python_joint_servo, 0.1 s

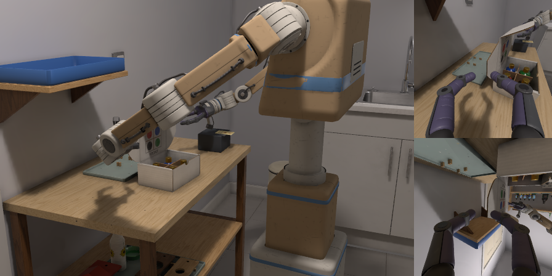R joints 54 37 -97 54 16 40 -21, 545 -188 171, 48 84 -25, -87 50 0, 28, tips 0 -22 146, 0 22 146. L joints 48 37 -77 54 -7 41 141, 547 183 172, 48 -84 -25, -87 -49 0, 27, tips 0 22 146, 0 -22 147. Torso joints 649. Base. Camera -294 1259 574, 43 -86 -27, -89 -45 0
right.servo_j([0.940, 0.654, -1.699, 0.942, 0.279, 0.698, -0.373])
right.gripper.move(0.028)
right.move_thumb(0.000, -0.022, 0.146)
right.move_index(0.000, 0.022, 0.146)
left.servo_j([0.842, 0.641, -1.345, 0.948, -0.119, 0.708, 2.454])
left.gripper.move(0.027)
left.move_thumb(0.000, 0.022, 0.146)
left.move_index(0.000, -0.022, 0.147)
torso.move(0.649)
base.move(0.000, 0.000, 0.000)

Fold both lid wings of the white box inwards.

right.servo_j([0.941, 0.651, -1.700, 0.947, 0.278, 0.691, -0.374])
right.gripper.move(0.027)
left.servo_j([0.851, 0.628, -1.351, 0.931, -0.126, 0.718, 2.452])
